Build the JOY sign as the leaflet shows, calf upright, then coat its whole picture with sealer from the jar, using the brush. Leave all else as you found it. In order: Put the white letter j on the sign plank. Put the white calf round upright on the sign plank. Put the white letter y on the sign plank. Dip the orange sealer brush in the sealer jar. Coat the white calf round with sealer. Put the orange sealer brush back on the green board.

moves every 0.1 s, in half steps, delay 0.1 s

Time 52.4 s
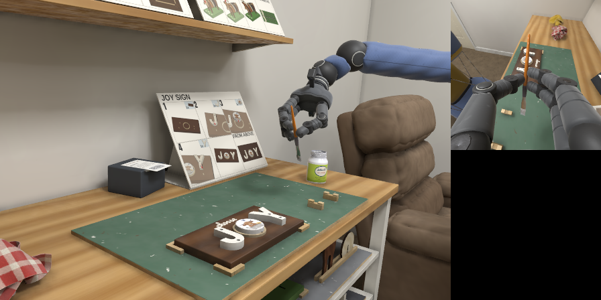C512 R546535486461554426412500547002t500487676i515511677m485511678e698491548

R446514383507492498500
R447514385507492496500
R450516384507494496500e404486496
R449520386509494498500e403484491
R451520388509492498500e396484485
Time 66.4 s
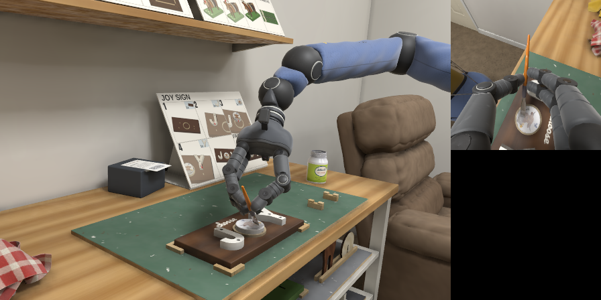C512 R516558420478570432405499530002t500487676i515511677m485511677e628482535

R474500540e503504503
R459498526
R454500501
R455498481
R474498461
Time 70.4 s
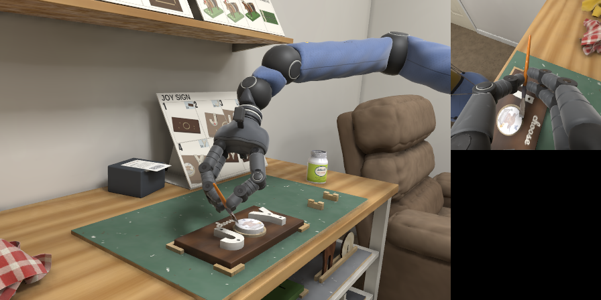C512 R505558423478569431405500530002t500487676i515511677m485511677e621482532

R542500520e543502518
R547500503
R541498480
R531498463
R512500451
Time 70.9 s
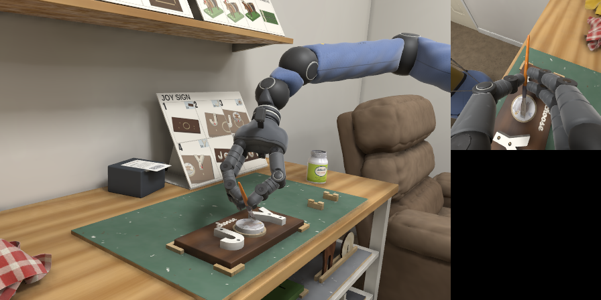C512 R515558424478569432405499530002t500487676i515511677m485511677e631482537

R489498451e468502487
R467498464e459500482
R454498479e459506484
R454498501e468506487
R460500522e485504494
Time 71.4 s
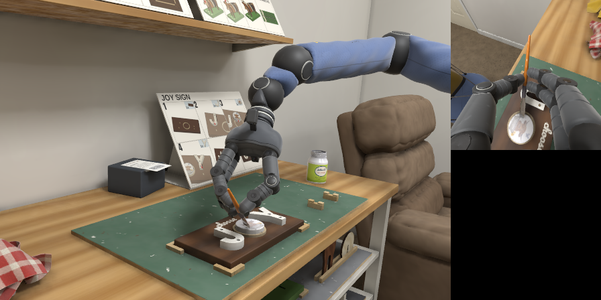C512 R509558416478570432405500530002t500487676i515511677m485511677e622482533

R476498539
R498498545
R522498540
R540500526
R546500505e541500518
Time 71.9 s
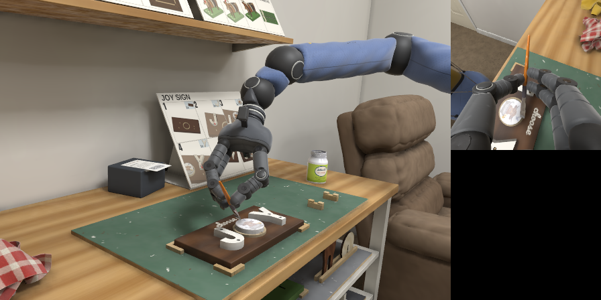C512 R508558426478569431405500530002t500487676i515511677m485511678e625482534

R544498483
R533498464
R517500453
R493498452
R470498460e459500482
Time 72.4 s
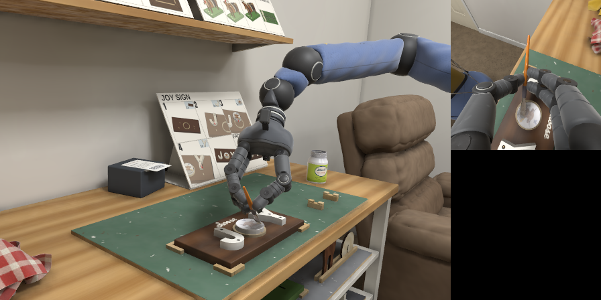C512 R516558420478570432405499530002t500487676i515511677m485511677e630482536

R457500477
R454500495
R462498518
R473498536
R494498542e518500509
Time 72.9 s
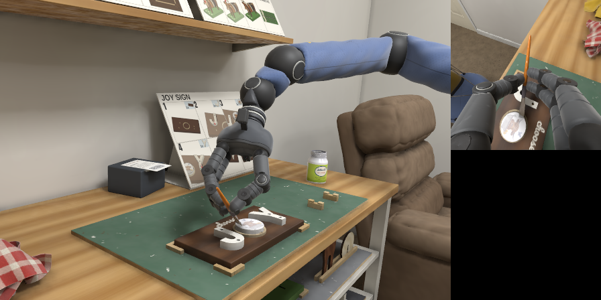C512 R505558419478570432405500530002t500487676i515511677m485511677e621482532

R516498540
R534498526
R543500510
R529500502
hold
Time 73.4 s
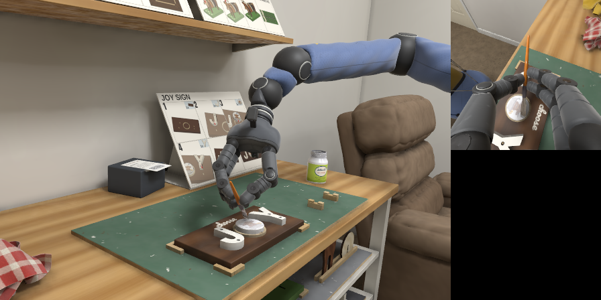C512 R512558427478569431405499530002t500487676i515511677m485511678e629482536

hold
hold
hold
hold
R501498498
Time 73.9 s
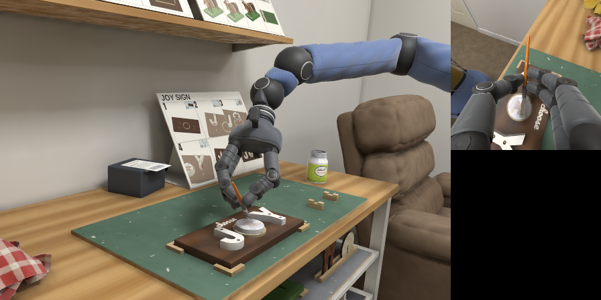C512 R512558427478570432405500530002t500487676i515511677m485511678e630482536

hold
hold
hold
R519498483
R533498466e513502506
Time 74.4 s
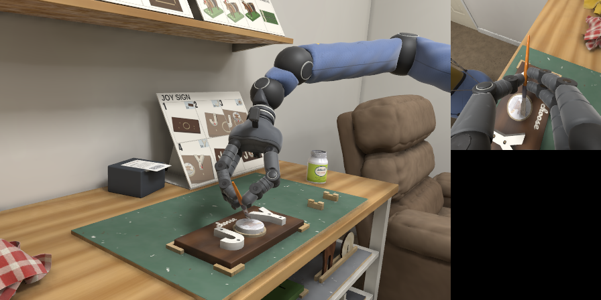C512 R513558427478570432405500530002t500487676i515511677m485511678e630482536

R521498454e498500499
R498498449e476504491
R472500459e461506485
R455500475e455504481
R453498497
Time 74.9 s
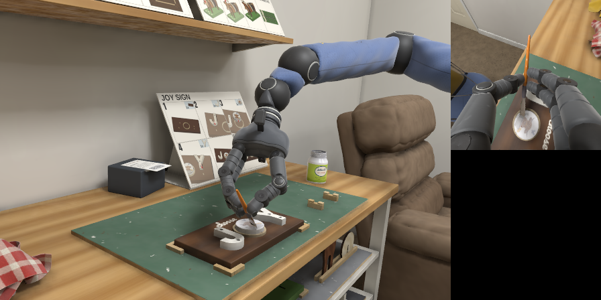C512 R512558416478570432405500530002t500487676i515511677m485511677e625481534

R456498517
R471498536
R492498543
R518498540e535502516
R537500529e545500519
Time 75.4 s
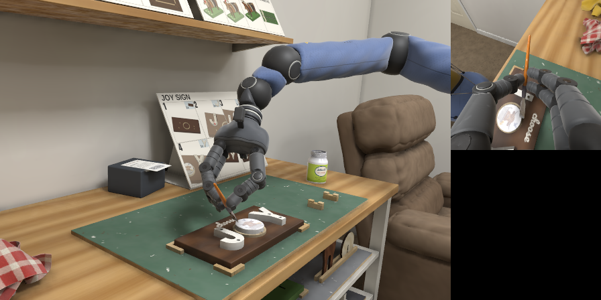C512 R505558424478569431405500530002t500487676i515511677m485511677e622482533

R547500509
R546498490
R535498471
R521500456
R497500451e476500491
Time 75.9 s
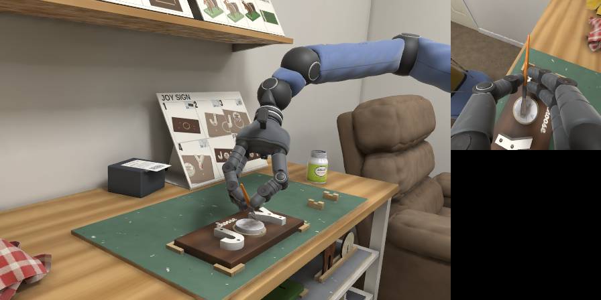C512 R516558423478570432405499530002t500487676i515511677m485511677e631482537

R480498459
R496498491
R518498524
R510498544
R485498546e513502506
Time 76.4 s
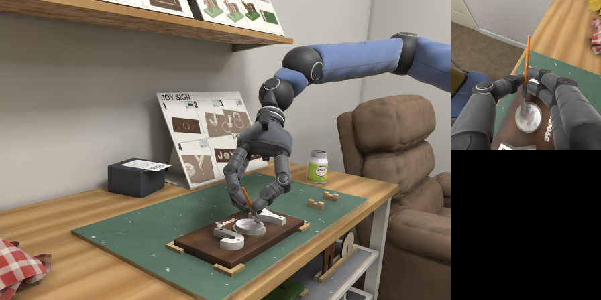C512 R517558421478570432405499530002t500487676i515511677m485511677e629482536

R462500531e489496495
R453500512
R455500489
R463498469
R483498456
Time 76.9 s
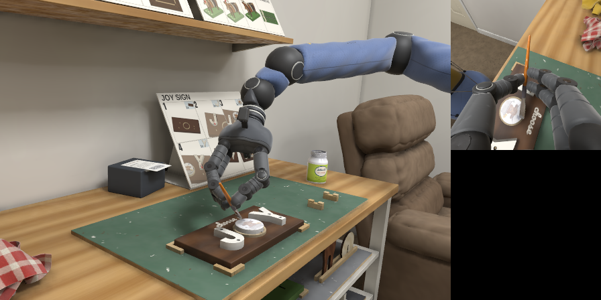C512 R506558425479569431405500530002t500487676i515511677m485511677e625482534

R506498448e483504493
R527498456e503504503
R540498470e516506509
R546498492e534508518
R544498513e542508520
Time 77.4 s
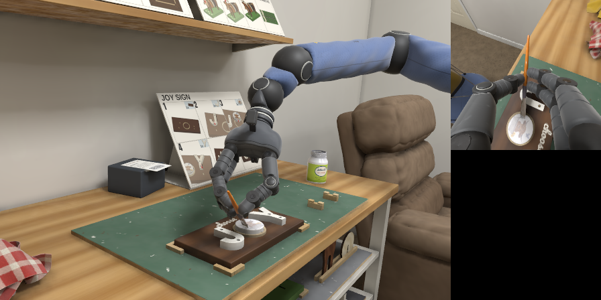C512 R511558415478570432405499530002t500487676i515511677m485511678e622481533

R528500533e540510520
R508500544e533506516
R486500542e513502506
R473498536
R480490519
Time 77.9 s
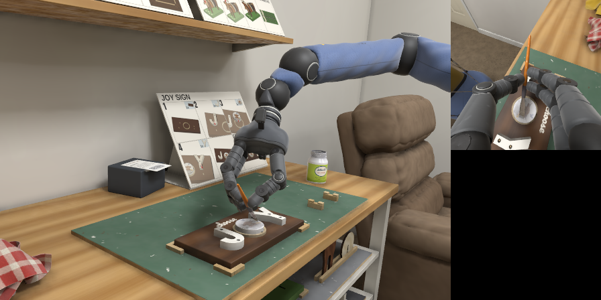C512 R514558425478569431405500530002t500487676i515511677m485511677e630482536

R495480496
R502470455
R504468420e469486483
R503476416
R504486433
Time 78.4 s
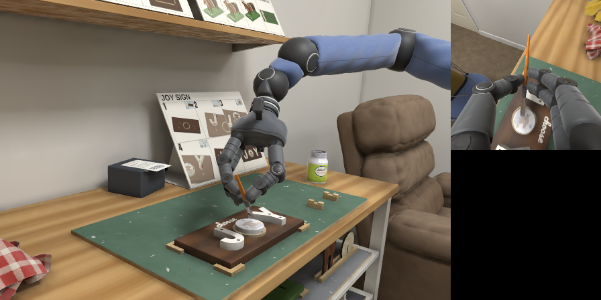C512 R513552416478569431405499530002t500487676i515511677m485511678e626479534

R504496464500500500500
hold
R501498498
hold
hold
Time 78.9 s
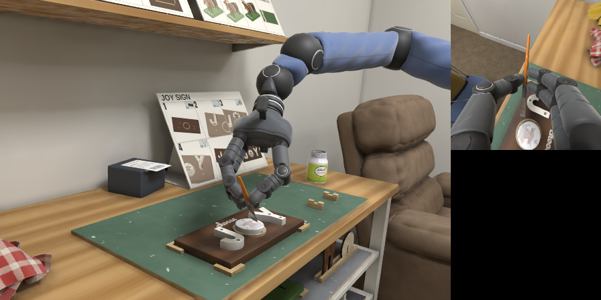C512 R514551409478570432405500530002t500487676i515511677m485511678e622479532

hold
hold
hold
hold
hold
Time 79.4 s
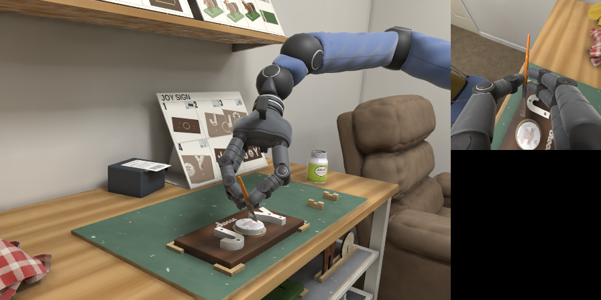C512 R513551409478570432405500530002t500487676i515511677m485511678e622479532

hold
hold
hold
hold
hold
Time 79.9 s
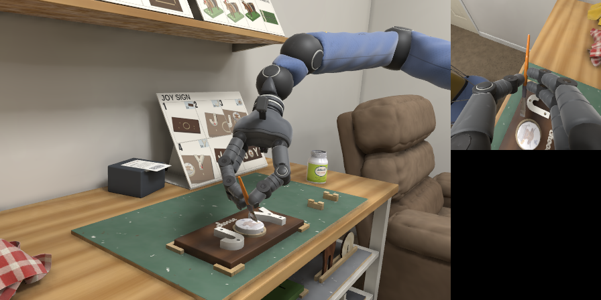C512 R513551409478570432405500530002t500487676i515511677m485511678e622479532

hold
hold
hold
hold
hold
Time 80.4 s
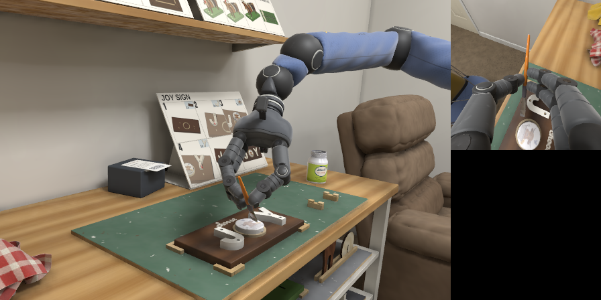C512 R513551409478570432405500530002t500487676i515511677m485511678e622479532

hold
hold
hold
hold
hold
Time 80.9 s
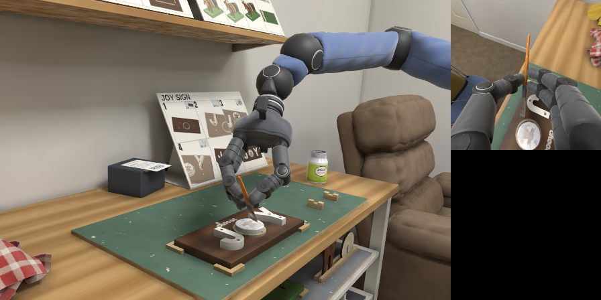C512 R513551409478570432405500530002t500487676i515511677m485511678e622479532

hold
hold
hold
hold
hold
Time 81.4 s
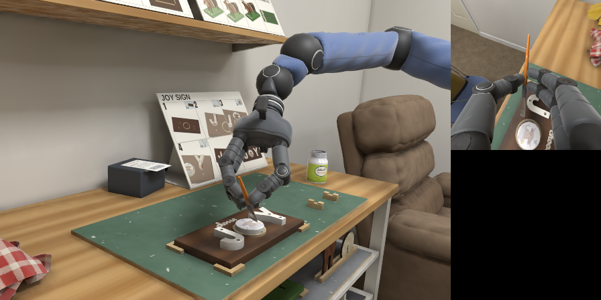C512 R513551409478570432405500530002t500487676i515511677m485511678e622479532

hold
hold
R508500508502500499500
R517500521507502498500
R528502539509504496500e535476508
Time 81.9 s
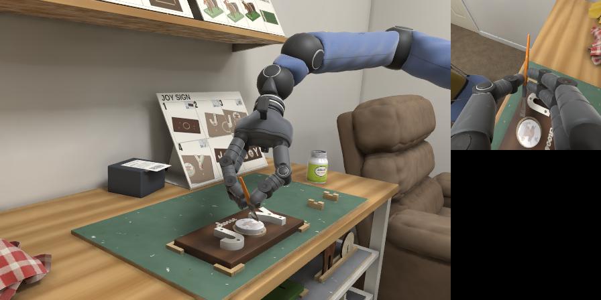C512 R515552411478571433405500530002t500487676i515511677m485511678e623478532

R542506556514506494500
R555508572519510493500
R562512582521510491500e566464510
R564512589524510490500e567458506
R564510589524510488500e565460504
